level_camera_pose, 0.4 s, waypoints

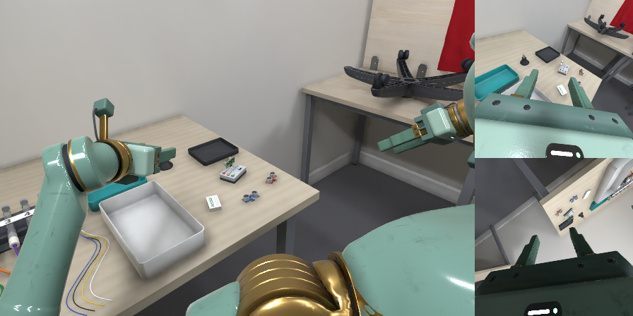R 315 330 593, -65 63 43, -74 -40 -54, 60. L -179 303 563, 27 37 89, 95 3 -30, 60. Camera 514, -2 50 86, 100 4 0
R579582398435563543426460446060 L455576391527537589595503470060

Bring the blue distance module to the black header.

R582586394444573538419442491060 L461581407499562578600494506060
